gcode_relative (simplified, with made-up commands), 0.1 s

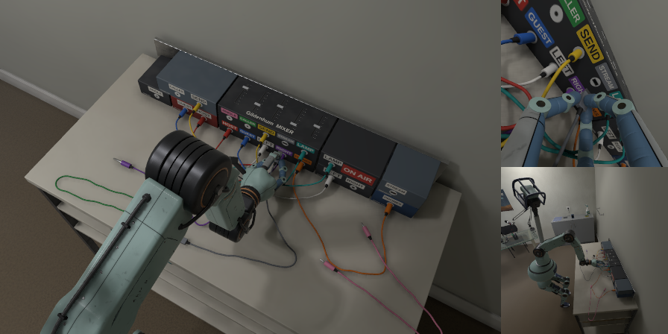R 637 -42 71, 96 0 -28, 14 -86 48, 8, tips 0 -14 147, 6 4 144, -11 9 146. Base. Camera 63 -262 1046, 46 24 -86, 48 -88 2

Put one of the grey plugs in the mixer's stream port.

G91 G1 X-1.4 Y0.3 Z4.8 A0.6 B0.9 C-0.5 S0.0
